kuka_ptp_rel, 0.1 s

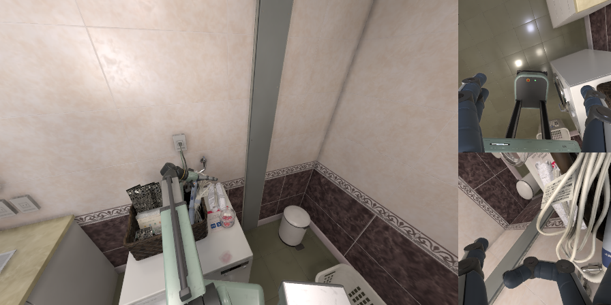R joints 63 92 130 -49 -86 -55, 151 -765 222, -62 -43 -66, 78 -27 -56, 99, tips 0 -75 145, 12 104 128, -12 -22 97. L joints -18 116 242 0 -115 108, 620 -17 401, 1 0 -100, 0 -100 0, 126, tips 0 75 145, 12 -74 147, -12 -74 147. Torso joints 700. Camera -34 -91 844, 6 -85 -52, -100 -7 0

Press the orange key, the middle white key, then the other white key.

R: GRIP(99.1)
